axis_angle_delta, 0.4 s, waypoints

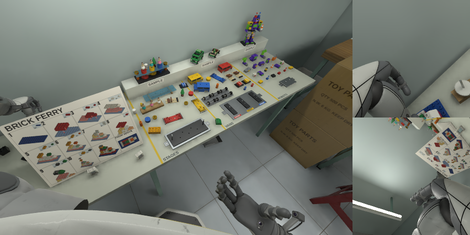R 228 -133 334, 13 28 95, 43 85 -31, 104, tips 9 -10 133, 25 112 135, 7 113 135, -11 113 131. L 447 736 120, 3 1 -100, -86 -51 -3, 23, tips 15 -24 122, 17 -78 123, 7 -47 79, -11 -43 70. Base. Camera 124 17 701, 60 11 -80, 19 -98 0

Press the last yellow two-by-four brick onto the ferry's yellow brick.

right position: 0.0 0.0 0.0; rotation: -0.99 -0.06 0.15 0.1; thumb: 0.0 0.0 0.0; index: 0.0 0.0 0.0; middle: 0.0 0.0 0.0; ring: 0.0 0.0 0.0
left position: 6.7 -9.3 9.0; rotation: 0.22 -0.21 -0.95 4.4; gripper: 2.4; thumb: 0.0 0.0 0.0; index: 0.0 0.0 0.1; middle: 0.0 0.0 0.1; ring: 0.0 0.0 0.1
base: 0.0 0.0 0.0
